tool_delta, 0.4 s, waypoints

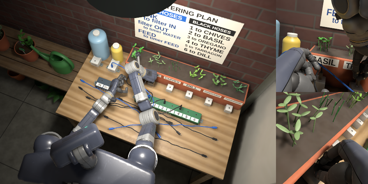R 55 1441 775, -3 98 18, 100 4 -4, 0, tips 17 44 124, 24 53 126, 6 46 122, -10 41 61, -22 40 55. L -88 1410 716, 78 52 35, 12 42 -90, 26, tips 16 -19 107, 16 -75 107, 6 -43 74, -10 -40 66, -21 -39 60. Base. Camera 2372, -1 91 42, 100 2 0

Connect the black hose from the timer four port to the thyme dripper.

R500499499500500500501t499502499i499497498m501504502r500500500l500500500 L500500500t500501499i500500500m500500501r500500499l500500500 B500500500
